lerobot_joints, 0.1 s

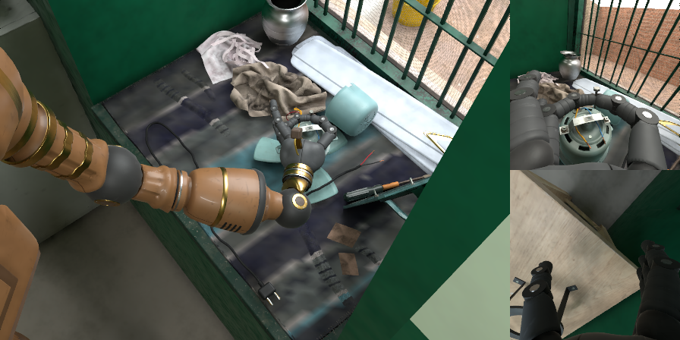R joints 26 0 89 0 -115 -90, 579 -236 276, 0 0 -100, 0 100 0, 126, tips 0 -75 145, 23 74 147, 0 74 147, -23 74 147. L joints 10 14 56 -79 -76 -150, 486 612 196, 11 99 -4, 99 -10 12, 0, tips 0 9 129, 23 -82 143, 0 -5 130, -23 -82 143. Torso joints 888. Camera 445 -69 1093, -6 51 -86, 99 11 0
{"right_j1.pos": 26.2, "right_j2.pos": 0.0, "right_j3.pos": 88.9, "right_j4.pos": 0.0, "right_j5.pos": -115.0, "right_j6.pos": -90.0, "right_grip.pos": 100, "right_thumb_x.pos": 0.0, "right_thumb_y.pos": -75.3, "right_thumb_z.pos": 145.1, "right_index_x.pos": 23.0, "right_index_y.pos": 73.6, "right_index_z.pos": 146.7, "right_middle_x.pos": 0.0, "right_middle_y.pos": 73.6, "right_middle_z.pos": 146.7, "right_ring_x.pos": -23.0, "right_ring_y.pos": 73.6, "right_ring_z.pos": 146.7, "left_j1.pos": 10.2, "left_j2.pos": 14.4, "left_j3.pos": 56.0, "left_j4.pos": -78.5, "left_j5.pos": -75.5, "left_j6.pos": -149.9, "left_grip.pos": 0, "left_thumb_x.pos": 0.0, "left_thumb_y.pos": 8.8, "left_thumb_z.pos": 128.6, "left_index_x.pos": 23.0, "left_index_y.pos": -82.2, "left_index_z.pos": 143.3, "left_middle_x.pos": 0.0, "left_middle_y.pos": -5.5, "left_middle_z.pos": 130.4, "left_ring_x.pos": -23.0, "left_ring_y.pos": -82.2, "left_ring_z.pos": 143.3, "t1.pos": 888.4}

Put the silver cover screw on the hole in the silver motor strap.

{"right_j1.pos": 26.2, "right_j2.pos": 0.0, "right_j3.pos": 88.8, "right_j4.pos": 0.0, "right_j5.pos": -115.0, "right_j6.pos": -90.0, "right_grip.pos": 100, "right_thumb_x.pos": 0.0, "right_thumb_y.pos": -75.3, "right_thumb_z.pos": 145.1, "right_index_x.pos": 23.0, "right_index_y.pos": 73.6, "right_index_z.pos": 146.8, "right_middle_x.pos": 0.0, "right_middle_y.pos": 73.6, "right_middle_z.pos": 146.8, "right_ring_x.pos": -23.0, "right_ring_y.pos": 73.6, "right_ring_z.pos": 146.8, "left_j1.pos": 12.5, "left_j2.pos": 14.4, "left_j3.pos": 48.2, "left_j4.pos": -83.0, "left_j5.pos": -73.9, "left_j6.pos": -149.7, "left_grip.pos": 0, "left_thumb_x.pos": 0.0, "left_thumb_y.pos": 6.6, "left_thumb_z.pos": 127.0, "left_index_x.pos": 23.0, "left_index_y.pos": -81.9, "left_index_z.pos": 143.4, "left_middle_x.pos": 0.0, "left_middle_y.pos": -1.2, "left_middle_z.pos": 128.1, "left_ring_x.pos": -23.0, "left_ring_y.pos": -81.8, "left_ring_z.pos": 143.5, "t1.pos": 888.4}
